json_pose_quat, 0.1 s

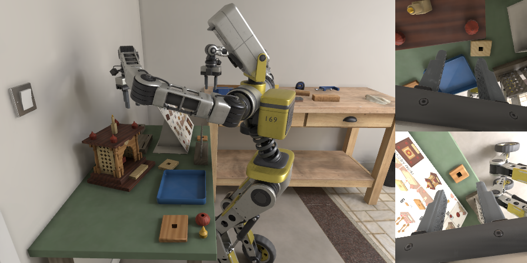R 372 -294 307, -1 0 -100, -99 -12 1, 42. L 496 229 325, -1 0 -100, -19 -98 0, 42. Base. Camera -242 1008 633, 44 -81 -39, -88 -47 0
{"right": {"position": [0.372, -0.294, 0.307], "rotation": [0.002, 0.749, -0.663, -0.003], "gripper": 0.042}, "left": {"position": [0.496, 0.229, 0.325], "rotation": [0.001, -0.995, 0.097, 0.005], "gripper": 0.042}, "base": [0.000, 0.000, 0.000]}

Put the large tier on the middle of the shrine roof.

{"right": {"position": [0.371, -0.293, 0.308], "rotation": [0.002, 0.749, -0.663, -0.002]}, "left": {"position": [0.493, 0.231, 0.326], "rotation": [0.000, -0.995, 0.097, 0.003]}, "base": [-0.028, -0.001, 0.079]}
